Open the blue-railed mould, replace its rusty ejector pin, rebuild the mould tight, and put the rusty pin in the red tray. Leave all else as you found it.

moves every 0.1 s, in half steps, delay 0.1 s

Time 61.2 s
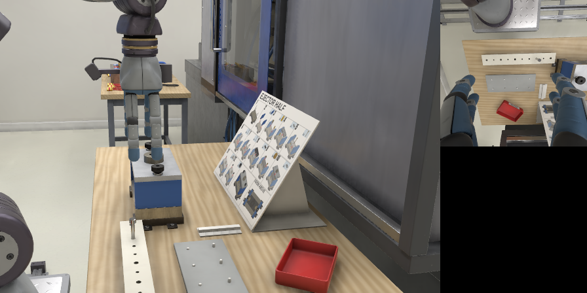C516 R466557453500600500480500598126t518426647i518574647m482574647r482426647e385485404

hold
B500503500
B500509500
B500519500
B500530500
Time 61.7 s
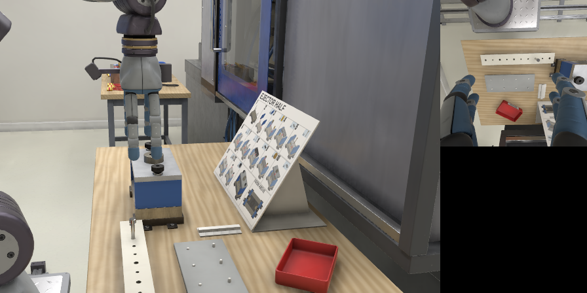C516 R466557455500600500480500598126t518426647i518574647m482574647r482426647e385485406

B500540500
B500548500
B500555500
B500562501
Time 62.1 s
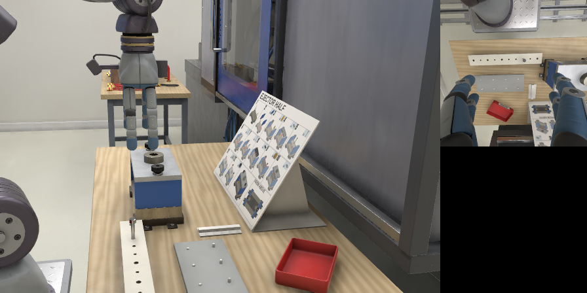C516 R462557471500600500480500598126t518426647i518574647m482574647r482426647e382485420

B500567501
B500571501
B500573500
B500575500
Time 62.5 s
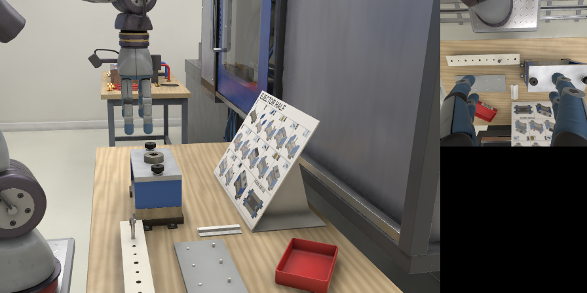C516 R456557498500600500479500598126t518426647i518574647m482574647r482426647e376485446

B500574500
B500572500
B500569500
B501565500
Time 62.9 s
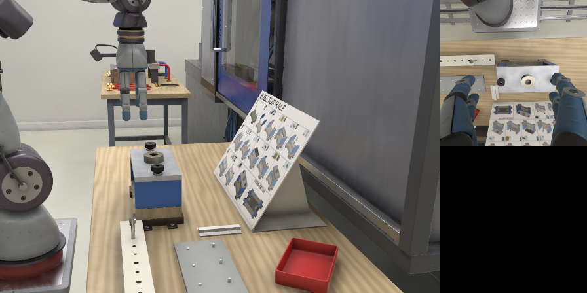C516 R450557527500600500479500598126t518426647i518574647m482574647r482426647e370485475

B501559501
B500552501
B499544500
B500535500
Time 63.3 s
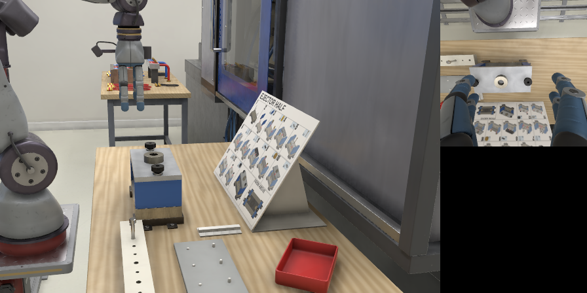C516 R445557550500600500479500598126t518426647i518574647m482574647r482426647e365485499

B501525500
B500515500
hold
hold
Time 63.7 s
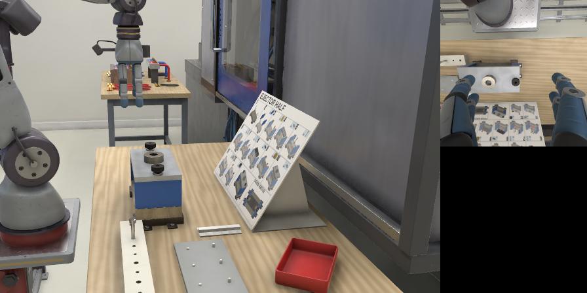C516 R443557559500600500479500598126t518426647i518574647m482574647r482426647e363485510

hold
hold
hold
R504502490500528500500t500502500i500498500m500498500r500502500
R509504481500558500500t500506500i500494500m500494500r500506500
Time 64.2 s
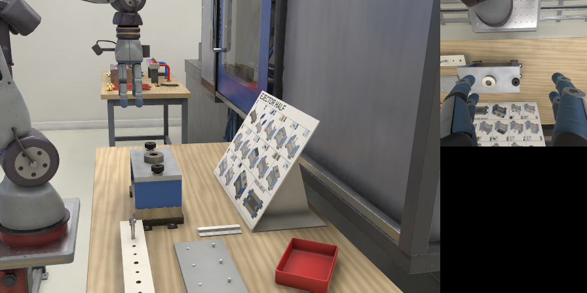C516 R443557559500600500479500598126t518426647i518574647m482574647r482426647e362485510

R511506475500574500500t500509500i500491500m500491500r500509500
R511506475500576500500t500510500i500490500m500490500r500510500
R511506475500574500500t500509500i500490500m500490500r500510500
R511506475500574500500t500507500i500490500m500490500r500510500
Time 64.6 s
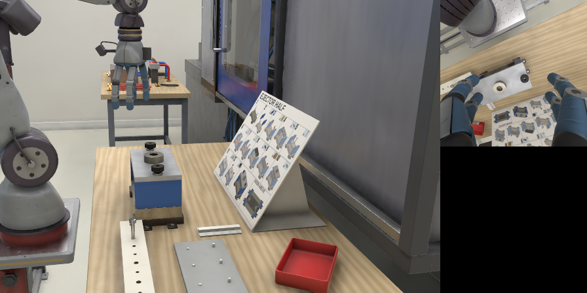C516 R445558554499600500524500597113t518435647i518564647m482564647r482436647e361485512

R513506476498574499500t500506500i500489500m500489500r500511500
R511506475498574499500t500505500i500489500m500489500r500511500
R511506475500574500500t500506500i500489500m500489500r500511500
R511506475500574500500t500507500i500489500m500489500r500511500
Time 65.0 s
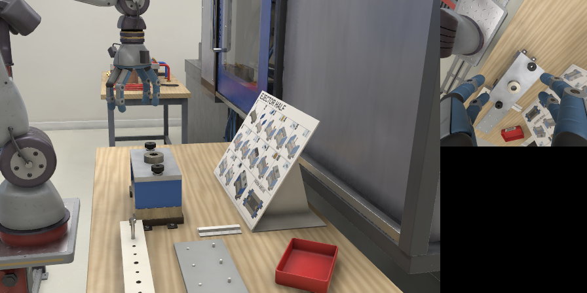C516 R447560549500600500569500572092t518444647i518552647m482552647r482448647e360485514

R513506476500574500500t500508500i500489500m500489500r500511500
R511506475500574500500t500508500i500489500m500489500r500511500
R511506475500576500500t500509500i500488500m500488500r500512500
R511506475498576499500t500509500i500488500m500488500r500512500
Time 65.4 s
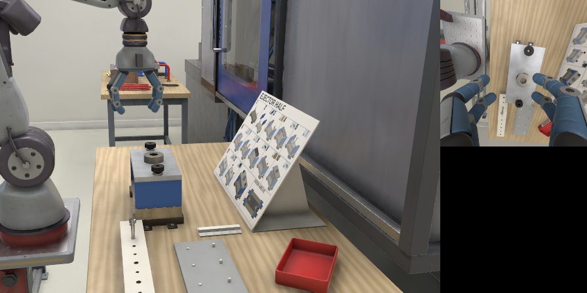C516 R450561544499600500596501529070t518453647i518539647m482539647r482461647e360485516

R511506475498574499500t500509500i500488500m500488500r500512500
R511504475500574500500t500509500i500489500m500489500r500511500
R511506475500574500500t500510500i500494500m500494500r500506500
R511506475500574500500t500511500i500496500m500496500r500504500
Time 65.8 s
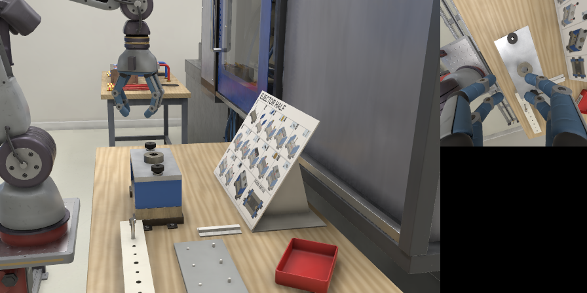C516 R452562539500600500597500477045t518464647i518525647m482525647r482475647e361484519

R511506475500574500500t500511500
R511506475500574500500t500504499i500492498m500492498r500508498
R511506475498574499500t500512496i500480493m500480493r500520493
R511506475498574499500t500503500i500501500m500501500r500499500
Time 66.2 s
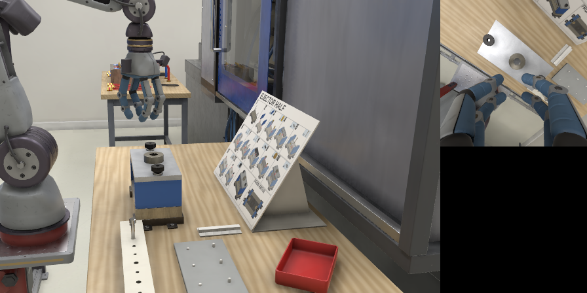C516 R454563534499600500573501431028t518476647i518521647m482521647r482479647e362484521

R513506476500574500500
R513506476500574500500i500511503m500511503r500489503
R510506477500574500500
R510504477500576500500
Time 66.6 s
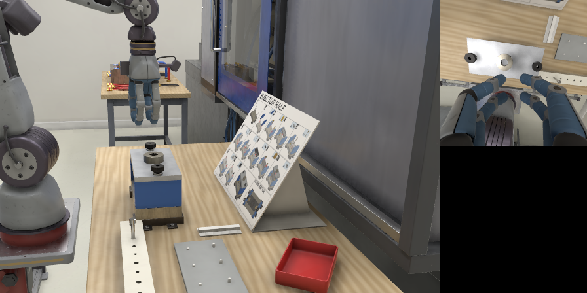C516 R457564529500600500529500404024t518480647i518520646m482520646r482480646e364483523

R511506475500576500500
R511506475500574500500
R511508475500574500500
R513506476498574499500
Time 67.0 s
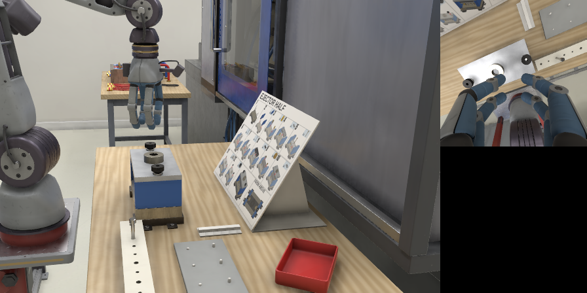C516 R459566524499600500477500403026t518479647i518521646m482521646r482479646e366483525

R513508476498574499500
R511508475500574500500
R511508475500574500500
R511508475500574500500
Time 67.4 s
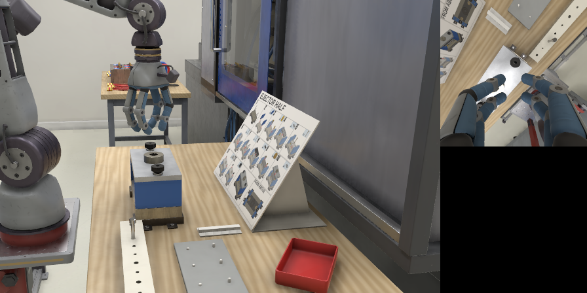C516 R461567519500600500432500427026t518479647i518521646m482521646r482479647e369482526

R510510477500574500500
R510514479500572500500
R507522485500560500500
R505528491500544500500
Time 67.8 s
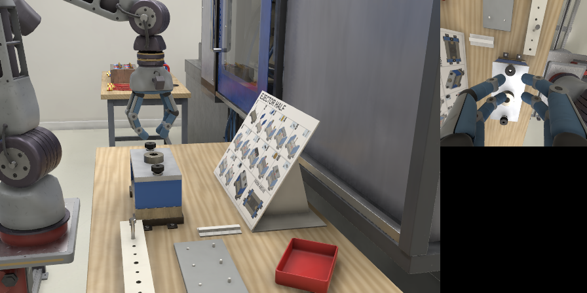C516 R463569515500600500405500470026t518479647i518521646m482521646r482479647e372482526

R502520494500522500500
hold
hold
hold
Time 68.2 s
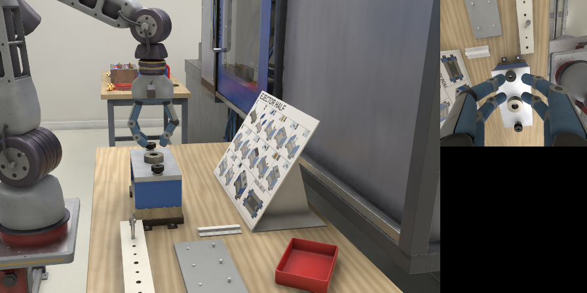C516 R464573513500600501401500489026t518479647i518521646m482521646r482479647e374482526

R508520507
R515540510500498500500
R513556509
R505556504500498500500
R500550500
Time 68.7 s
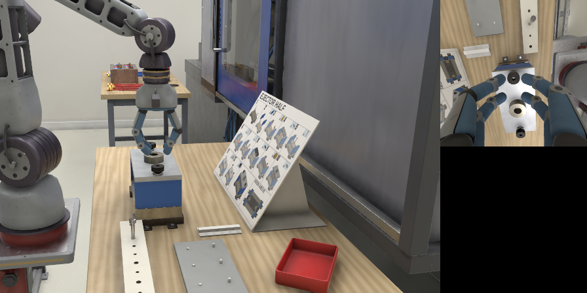C516 R466579515500600500401500489026t518479647i518521646m482521646r482479647e378481525

R500538500
R500528500
R500522500
R500512500
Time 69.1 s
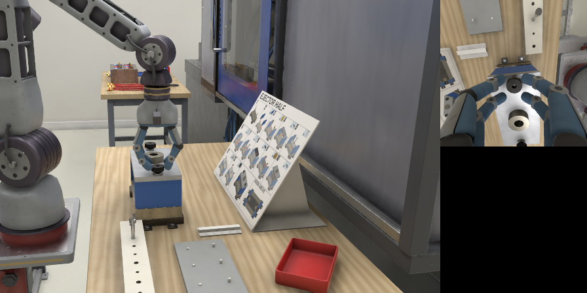C516 R466588515500600500401500488026t518479647i518521646m482521646r482479647e382481525

hold
hold
hold
Rt500504500i500497500m500497500r500503500
Rt500506500i500495500m500495500r500505500
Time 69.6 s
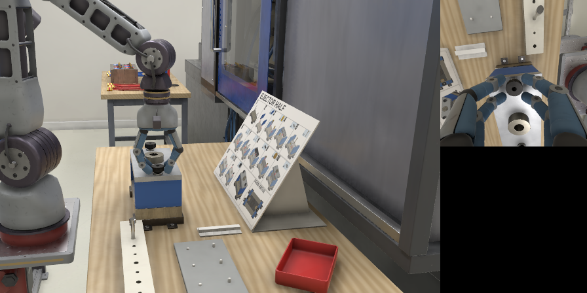C516 R466589515500600500401500488026t518479647i518521646m482521646r482479647e383481525

R498500499500502500500
Rt500506500i500495500m500495500r500505500
Rt500506500i500495500m500495500r500505500
Rt500506500i500495500m500495500r500505500
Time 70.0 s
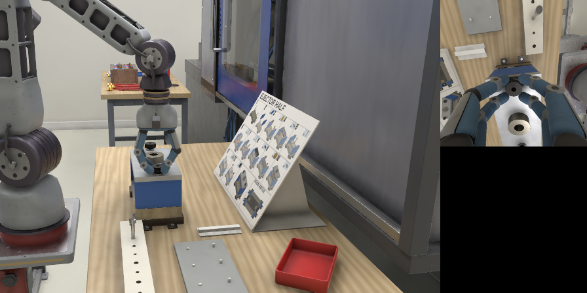C516 R466589515500600500401500489013t518487647i518516647m482516647r482484647e383481525

R500500500500502500500t500501500i500495500m500495500r500505500
R500500500500494500500i500495500m500495500r500505500
R500500500500452500500t500499499i500499500m500495500r500505500
R500500500500404500500m500494500r500501500
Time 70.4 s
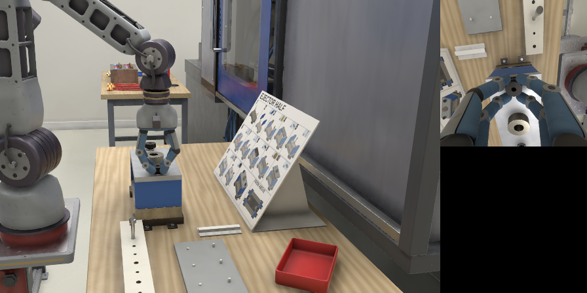C516 R466589515500600500401500485008t519488647i518512647m482511647r482489647e383481525

R500500500500378500500i500500499m500494499
R501500498500372500500t500504499i500493497m500496498r500505498
R501498498498370499500t500508497i500487495m500491495r500512495
R503498500498370499500t500512495i500482492m500486492r500517492
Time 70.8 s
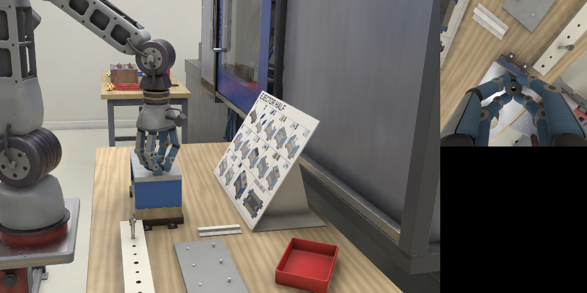C516 R465589515499600500444500417007t519489646i518512647m482507646r482491647e383481525

R503498500500370500500i500482492r500517492
R503498500500372500500m500486492
R503498500500372500500t499509496m500486493
R503498500500370500500
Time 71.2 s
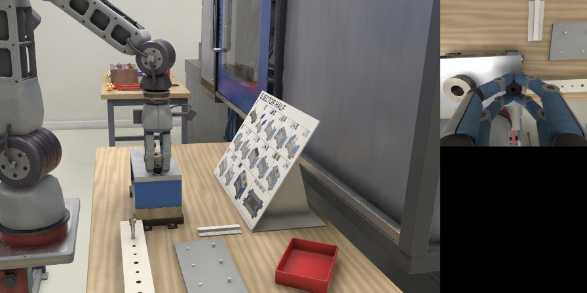C516 R465590514499600500529500404001t519492645i518509646m482506645r482493646e383481525

R503498500500370500500
R502498501501370498500
R502498501500372500500
R502498501500372500500
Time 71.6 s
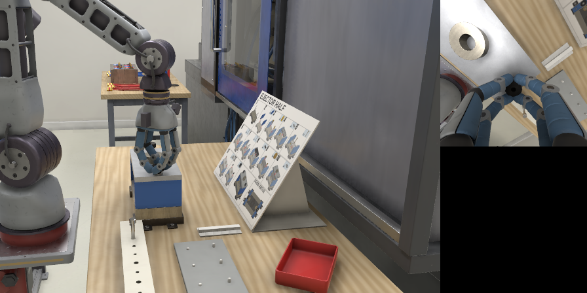C516 R466590514500600500593500463001t519492645i518509646m482506645r482493646e383481525

R502498501500370500500
R502498501500370500500
R500498503500370500500
R499498502500372500500
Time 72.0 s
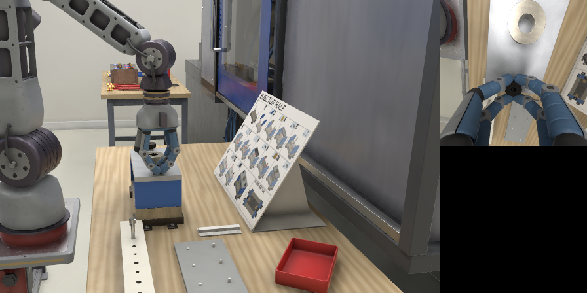C516 R466589514500600500587500550001t519492645i518509646m482505645r482493646e383481525

R499498502500372500500
R500498500500370500500
R500498500500370500500
R500496500500370500500
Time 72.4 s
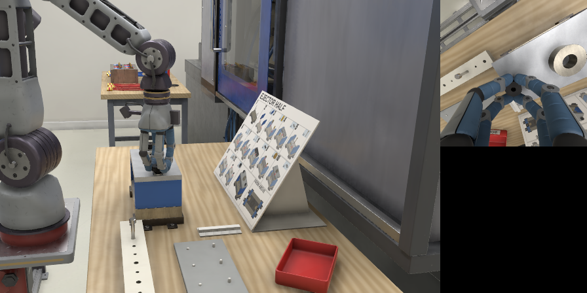C516 R466589515500600500516500599001t519492645i518509646m482505645r482493646e383481525

R500496500498370499500
R500494500498370499500
R500494500500372500500
R500492500500380500500
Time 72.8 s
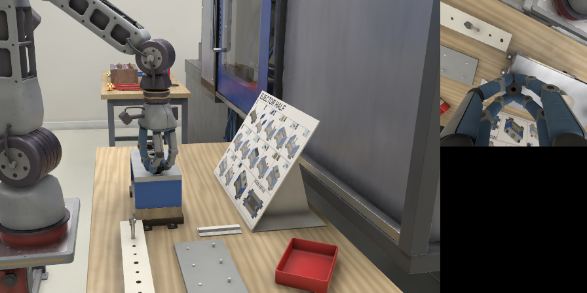C516 R466589515500600500433500574001t519492645i518509646m482506646r482493646e383481525

R500492500500420500500
hold
R501494498500494500500
hold
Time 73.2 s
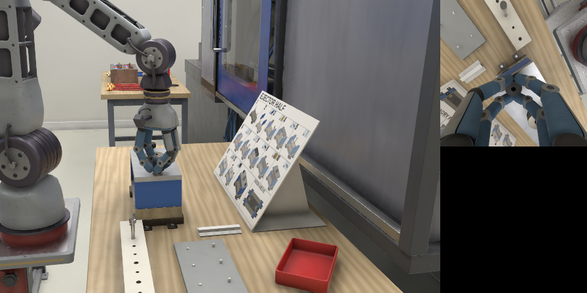C516 R466589515499600500407499536001t519492645i518509646m482506646r482493646e383481525

hold
Rt499507497i500486494m500488494r500513494
R500496500t499500499i500495497m500498497r500503497
R500498500500498500500t499492501i500505500m500509500r500493500
R500498500500506500500t499490501i500509500m500512501r500489501
R501498498500548500500t499490501i500509500m500513501r500488501
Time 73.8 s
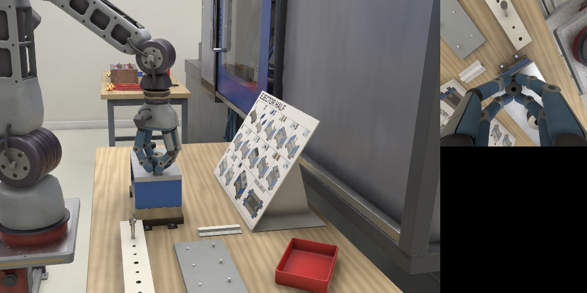C516 R466589515499600500406499535008t519488646i518512646m482510645r482490646e383481525

R500500500500596500500i500508500m500509501
R500502500500622500500t500499500i500503500m500503500r500497500
R499502502500628500500i500500501
R498502499500628500500m500499500r500501500
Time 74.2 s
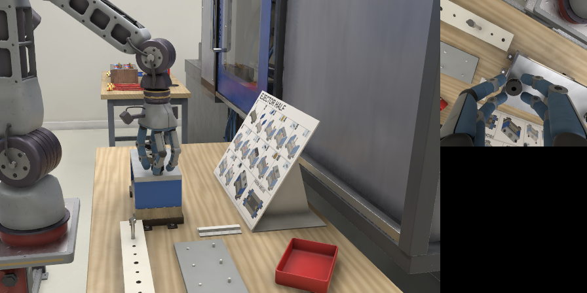C516 R466589515500600500447500585023t518481647i518520646m482520646r482480647e383481525

R498500499500628500500i500499500
R500500500500628500500m500499500
R500500500500630500500
R500500500500630500500
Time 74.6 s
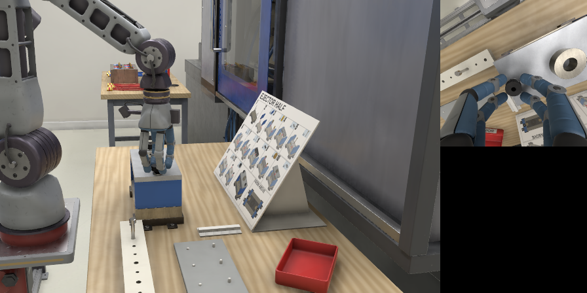C516 R466589515500600500532500595021t518481647i518519647m482519646r482481647e383481525

R500500500500630500500
R500500500500628500500
R500500500501628498500
R500500500501628498500
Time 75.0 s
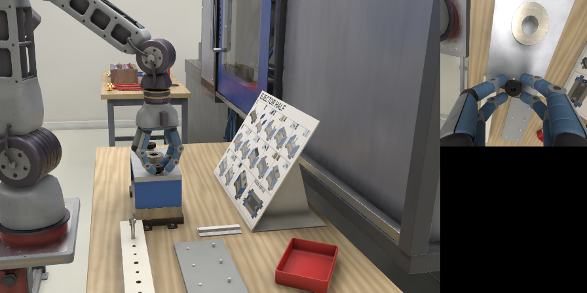C516 R466589515499600500594501534021t518481647i518519646m482519646r482481647e383481525

R500500500500630500500
R500500500500630500500
R500500500500628500500
R500500500501628498500
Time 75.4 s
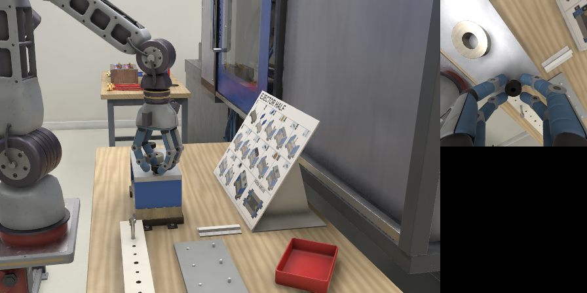C516 R466589515500600500585500448021t518481647i518519646m482519646r482481647e383481525

R500500500500628500500
R500500500500630500500
R500500500500628500500
R500500500501628498500
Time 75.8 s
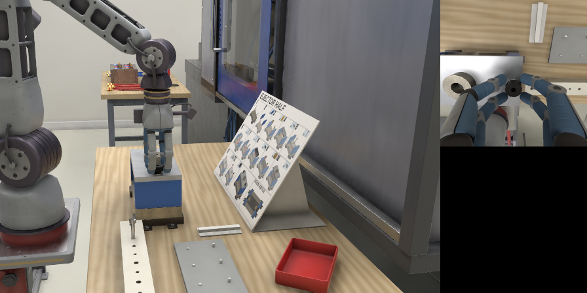C516 R466589515499600500513500401021t518481647i518519646m482519646r482481647e383481525

R500500500500628500500
R500500500500630500500
R500500500500630500500
R500500500500630500500
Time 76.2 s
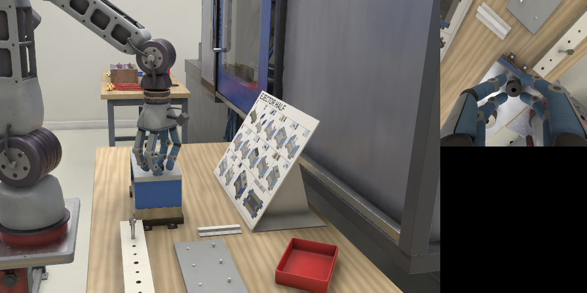C516 R466589515500600500431500428021t518481647i518519646m482519646r482481647e383481525

R500500500500620500500
R500500500500578500500
R499500502500532500500
R500500500500506500500
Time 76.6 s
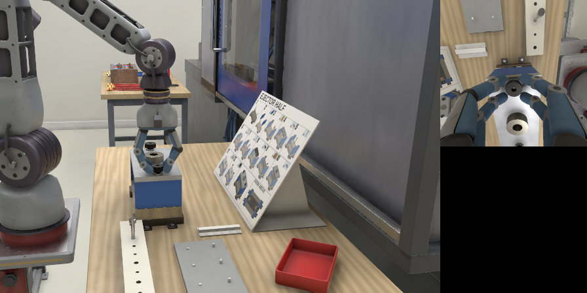C516 R466589515500600500401500487021t518481647i518519646m482519646r482481647e383481525

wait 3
Rt500502500i500499500m500499500r500502500
R500500500500502500500t500505500i500495500m500496500r500505500
Rt500505500
Rt500505500i500495500m500496500r500505500
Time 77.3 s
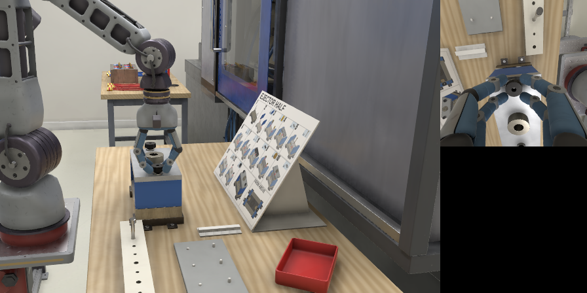C516 R466589515500600500401500488018t518483647i518518647m482518646r482483647e383481525

Rt500505500i500495500m500496500r500505500
R500500500500494500500t500505500i500495500m500496500r500505500
R500500500500452500500t500505500i500495500m500496500r500505500
R500500500500406500500t500505500i500495500m500495500r500501500
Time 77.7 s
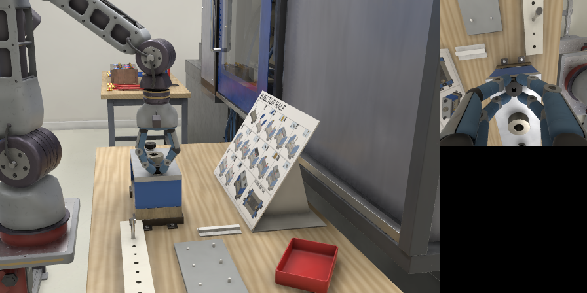C516 R466589514500600500401500487006t518490647i518512647m482513646r482488647e383481525

R500500500500378500500t500505500i500500499m500495500
R500500500500372500500i500500499m500495500r500500499
R500500500500370500500m500494499
R500500500500370500500t500504498i500495498m500496498r500505498
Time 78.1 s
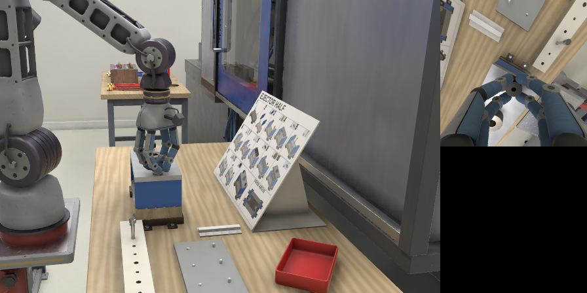C516 R466589515500600500435500424003t519493648i518512647m482510647r482488647e383481525

R500500500500370500500t499508496i500489496m500490495r500512496
R500500500500370500500t499512494i500483493m500484492r500517493
R502500501500372500500t499512494i500482492m500483492r500517492
R502500501500372500500
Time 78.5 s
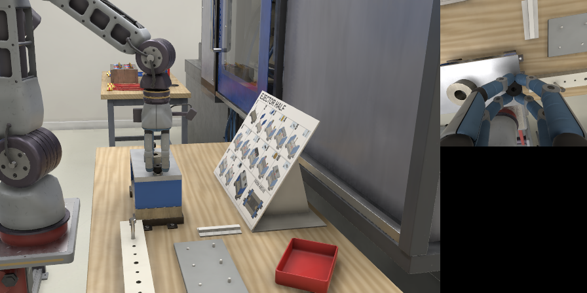C516 R466589515499600500519500402000t520495646i518510646m482507646r482492646e383481525

R502498501500370500500
R502498501500370500500
R502498501500370500500
R502498501500372500500
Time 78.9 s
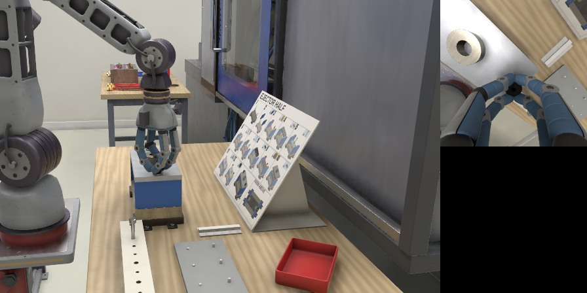C516 R466589514499600500589500454000t520496646i518509646m482506646r482493645e383481525

R502498501500372500500
R500498500500372500500
R500498500500370500500
R500498500500370500500
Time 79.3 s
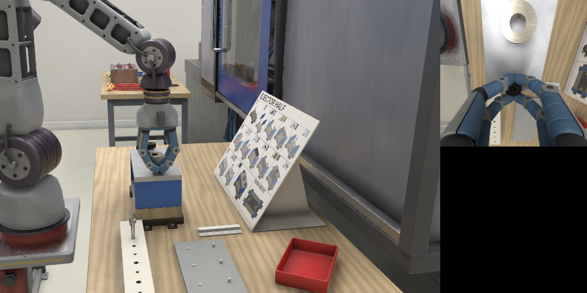C516 R466589515500600500592500539000t520496646i518509646m482506646r482493645e383481525

R500498500500370500500
R500498500500372500500
R500498500500372500500
R500498500500370500500
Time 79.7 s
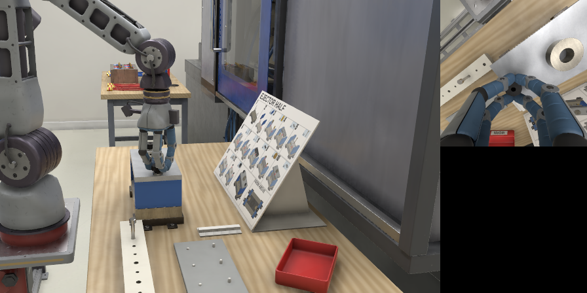C516 R466589515500600500527500596000t520496646i518509646m482506646r482493645e383481525

R500498500498370499500
R500496500498370499500
R500494500500370500500
R500494500500380500500
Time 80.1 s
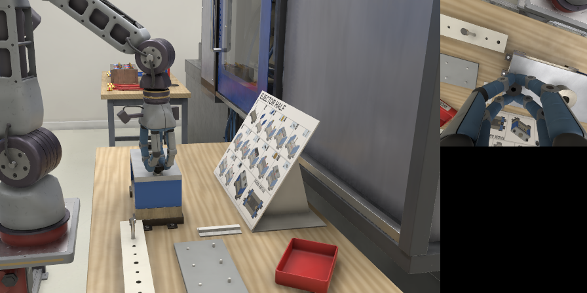C516 R466589515500600500441500581000t520497646i518508646m482506646r482493645e383481525

R501494498500420500500
Rr500514493
hold
hold
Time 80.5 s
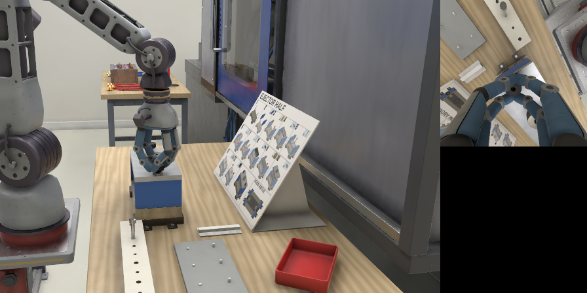C516 R465589515499600500407499536000t520499645i518509646m482506646r482493645e383481525

R501496498498500499500t499505497i500486493m500488493r500512494
R501498498t499496500i500495497m500497497r500503498
Rt499486502i500505500m500508500r500492501
R501500498500508500500t499483502i500509500m500512501r500489501
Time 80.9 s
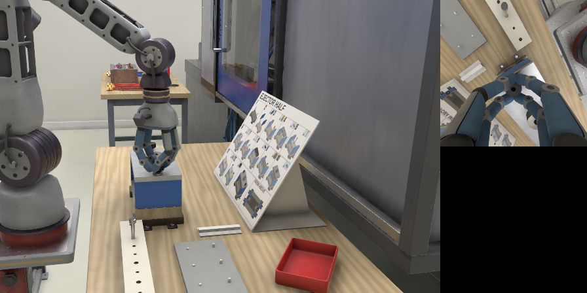C516 R466589515500600500406500535000t520497645i518510646m482508646r482493645e383481525

R501500498500548500500t498484502i500510501m500512501r500488501
R500500500502596501500i500508501m500510501r500490501
R499500502501624498500t499498500i500503500m500503500r500496500
R500500500501628498500t500501500r500500501
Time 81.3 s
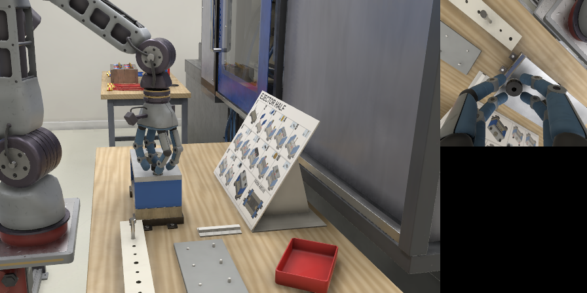C516 R466589514499600500429499571024t519480647i518519647m482520647r482480647e383481525

R500500500500628500500i500499500m500498500r500502500
R500502500502628501500
R499500502500628500500
R500500500500630500500
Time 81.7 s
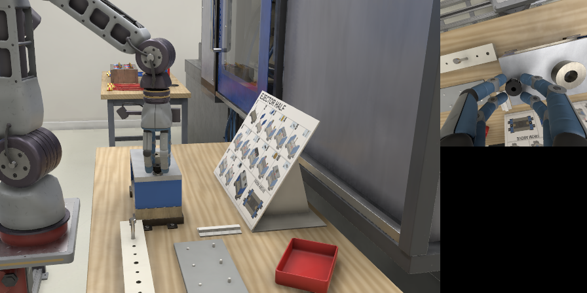C516 R466589515500600500510500599022t519481647i518519647m482519647r482481647e383481525

R500500500500630500500
R500500500500628500500
R500500500500628500500
R500500500500628500500
